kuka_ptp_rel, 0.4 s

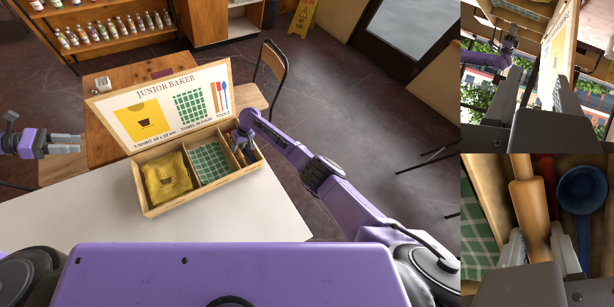R joints 51 6 119 47 -92 -92 34, 562 -32 40, -10 22 -97, 43 -87 -24, 31. L joints 74 88 84 64 11 -101 113, 446 525 266, 31 -81 -49, 88 44 -17, 40. Torso joints 837. Base. Head 0 60. Camera 115 0 776, 50 0 -87, 0 -100 0

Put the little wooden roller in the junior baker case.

R: PTP_REL {A1 -0.19, A2 0.36, A3 -0.14, A4 0.73, A5 -0.06, A6 0.03, A7 0.28}
R: GRIP(40.9)
